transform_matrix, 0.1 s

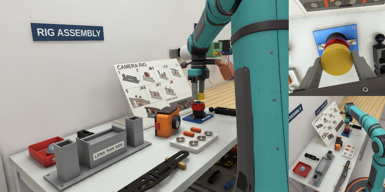R 560 -450 110, 0 0 -100, 20 -98 0, 55. Camera -36 334 323, 76 -61 -21, -63 -77 -5
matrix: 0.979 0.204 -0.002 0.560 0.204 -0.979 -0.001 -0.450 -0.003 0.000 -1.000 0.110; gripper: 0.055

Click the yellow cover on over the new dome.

matrix: 0.979 0.204 -0.003 0.560 0.204 -0.979 -0.001 -0.450 -0.004 0.000 -1.000 0.107; gripper: 0.045
